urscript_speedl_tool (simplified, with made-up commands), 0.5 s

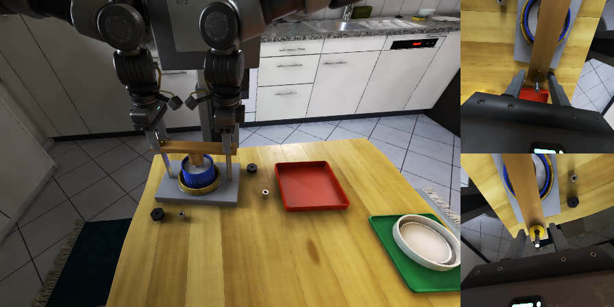R -216 364 474, 0 100 0, -10 0 -99, 48. L -17 365 456, 0 100 0, 10 0 100, 48. Base. Camera 1324, -2 66 75, 100 3 0

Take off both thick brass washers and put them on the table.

right: speedl(in_tool([0.000, -0.001, 0.002, 0.00, 0.00, 0.00]), a=5)
right: rq_move(202)
left: speedl(in_tool([-0.001, -0.001, 0.000, 0.00, 0.00, 0.00]), a=5)
left: rq_move(201)
set_base([0.000, 0.000, 0.000])
